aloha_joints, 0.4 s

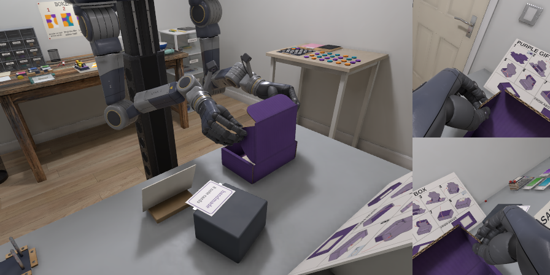R joints -3 11 -30 99 -49 -54 120, 580 -56 144, 79 43 -44, 54 -82 16, 0, tips 16 42 124, 20 58 126, 4 53 125, -12 47 120, -28 52 110. L joints 18 6 -36 104 -36 -43 104, 583 127 144, 77 -45 -44, -57 -81 -17, 0, tips 16 -39 123, 20 -55 125, 4 -51 125, -12 -48 121, -28 -51 109. Torso joints 566. Base. Camera 1013 -469 473, -71 50 -50, 59 80 -5
[0.318, 0.110, -0.634, 1.822, -0.623, -0.750, 1.814, 0.00, 0.016, -0.039, 0.123, 0.020, -0.055, 0.125, 0.004, -0.051, 0.125, -0.012, -0.048, 0.121, -0.028, -0.051, 0.109, -0.054, 0.197, -0.528, 1.728, -0.863, -0.947, 2.088, 0.00, 0.016, 0.042, 0.124, 0.020, 0.058, 0.126, 0.004, 0.053, 0.125, -0.012, 0.047, 0.120, -0.028, 0.052, 0.110, 0.566, 0.000, 0.000, 0.000]

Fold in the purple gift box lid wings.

[0.337, 0.104, -0.636, 1.817, -0.545, -0.691, 1.726, 0.00, 0.016, -0.049, 0.120, 0.020, -0.047, 0.122, 0.004, -0.050, 0.124, -0.012, -0.047, 0.122, -0.028, -0.051, 0.109, -0.032, 0.190, -0.530, 1.733, -0.803, -0.877, 2.013, 0.00, 0.014, 0.051, 0.120, 0.020, 0.047, 0.123, 0.004, 0.051, 0.124, -0.013, 0.048, 0.121, -0.028, 0.052, 0.110, 0.566, 0.000, 0.000, 0.000]
